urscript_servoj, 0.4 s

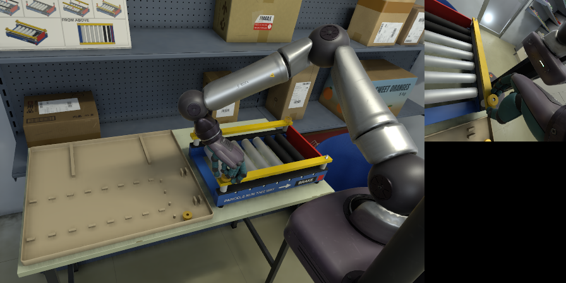R joints 4 65 62 95 131 -95 23, 381 186 127, 0 1 -100, -60 -80 -1, 34, tips 15 23 124, 24 72 126, 6 72 126, -10 41 60, -22 40 54. Torso joints 668. Base. Camera -156 539 710, 71 -38 -59, -39 -91 13
servoj([0.0677, 1.1386, 1.0780, 1.6654, 2.2826, -1.6656, 0.3960])
rq_move(164)
set_thumb([0.015, 0.023, 0.124])
set_index([0.024, 0.072, 0.126])
set_middle([0.006, 0.072, 0.126])
set_ring([-0.010, 0.041, 0.060])
set_little([-0.022, 0.040, 0.054])
set_torso([0.668])
set_base([0.000, 0.000, 0.0000])

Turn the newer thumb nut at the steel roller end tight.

servoj([0.0301, 1.0587, 1.1276, 1.9924, 1.7619, -1.6236, -0.2332])
set_thumb([0.015, 0.022, 0.124])
set_index([0.024, 0.071, 0.126])
set_ring([-0.010, 0.040, 0.065])
set_little([-0.021, 0.039, 0.059])
set_torso([0.669])
set_base([0.000, 0.000, -0.0001])
